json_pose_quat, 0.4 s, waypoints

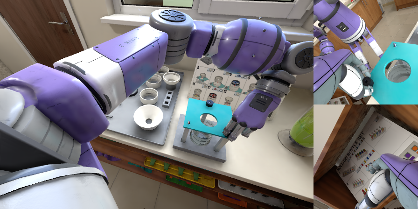R 264 -315 94, 98 21 0, 21 -98 0, 96, tips 15 -12 123, 21 106 124, 4 106 125, -13 107 122. L 458 69 167, 0 -2 -100, 100 9 0, 19, tips 16 -30 124, 24 -64 125, 6 -64 125, -10 -43 56. Base. Head 50 46. Camera 149 61 498, 45 53 -72, 76 -65 0
{"right": {"position": [0.264, -0.315, 0.094], "rotation": [0.074, -0.704, -0.074, -0.703], "gripper": 0.096, "thumb": [0.015, -0.012, 0.123], "index": [0.021, 0.106, 0.124], "middle": [0.004, 0.106, 0.125], "ring": [-0.013, 0.107, 0.122]}, "left": {"position": [0.458, 0.069, 0.167], "rotation": [0.007, 0.673, 0.739, -0.009], "gripper": 0.019, "thumb": [0.016, -0.030, 0.124], "index": [0.024, -0.064, 0.125], "middle": [0.006, -0.064, 0.125], "ring": [-0.010, -0.043, 0.056]}, "base": [0.000, 0.000, 0.000], "head": [0.869, 0.809]}

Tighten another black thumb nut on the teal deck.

{"left": {"position": [0.459, 0.070, 0.167], "rotation": [0.005, 0.708, 0.706, -0.001], "gripper": 0.005, "thumb": [0.014, -0.041, 0.121], "index": [0.023, -0.058, 0.124], "middle": [0.006, -0.059, 0.123], "ring": [-0.010, -0.042, 0.056]}}
